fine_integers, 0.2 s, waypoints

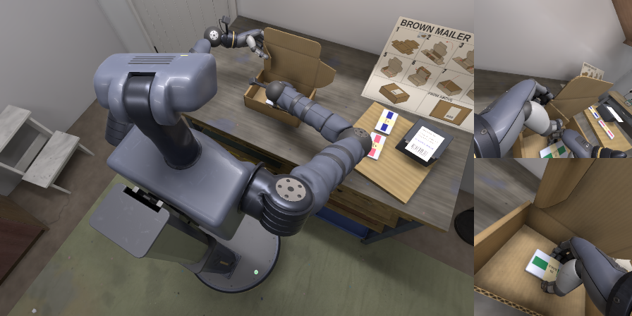R 561 9 817, 1 9 -100, 100 -2 1, 50, tips 15 10 124, 21 74 125, 4 74 124, -12 75 122, -28 90 109. L 632 88 995, -13 -91 -38, -99 15 -2, 25, tips 12 -18 124, 21 -59 125, 4 -58 125, -12 -60 121, -27 -59 109. Base. Camera -80 -258 1722, 32 29 -90, 49 -86 -11
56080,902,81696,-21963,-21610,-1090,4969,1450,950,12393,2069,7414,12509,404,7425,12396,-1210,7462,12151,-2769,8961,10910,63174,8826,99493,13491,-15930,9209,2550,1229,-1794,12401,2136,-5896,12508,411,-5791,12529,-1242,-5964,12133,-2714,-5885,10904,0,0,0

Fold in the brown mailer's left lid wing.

55870,836,79822,-21870,-21646,-859,3596,1568,3222,12145,2065,6500,12325,404,6790,12337,-1180,7391,12132,-2734,8912,10890,63488,8769,99321,13447,-15846,9148,2310,1528,-2094,12401,2133,-5921,12475,311,-5791,12529,-1242,-5464,12133,-2712,-5608,10902,20,0,9
